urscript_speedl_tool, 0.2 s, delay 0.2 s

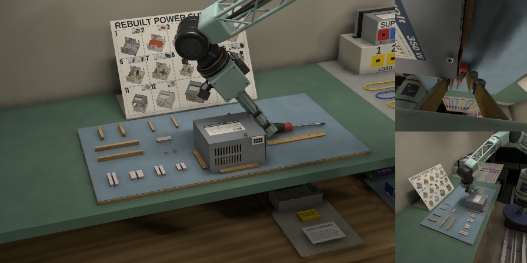R 161 774 1521, 56 81 16, -27 0 96, 32. Base. Camera 816, -2 46 89, 100 3 0

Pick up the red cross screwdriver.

speedl(in_tool([-0.005, 0.002, -0.005, 0.00, 0.00, 0.00]), a=5)
rq_move(218)
set_base([0.000, 0.000, 0.00])
